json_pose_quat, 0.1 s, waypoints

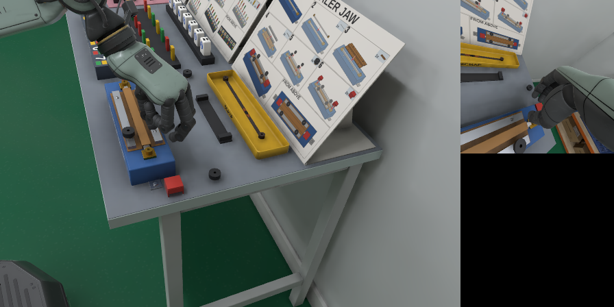R 583 -161 905, -1 0 -100, 57 -82 -1, 32, tips 19 31 148, 31 82 150, 8 82 150, -13 49 80. Base. Camera 375 -690 1361, 42 60 -68, 86 -51 7
{"arm": {"position": [0.583, -0.161, 0.905], "rotation": [0.002, -0.954, -0.301, 0.005], "gripper": 0.032, "thumb": [0.019, 0.031, 0.148], "index": [0.031, 0.082, 0.150], "middle": [0.008, 0.082, 0.150], "ring": [-0.013, 0.049, 0.080]}, "base": [0.000, 0.000, 0.000]}

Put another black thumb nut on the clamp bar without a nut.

{"arm": {"position": [0.603, -0.183, 0.905], "rotation": [0.003, -0.912, -0.409, 0.000], "index": [0.031, 0.081, 0.150], "ring": [-0.013, 0.049, 0.079]}}
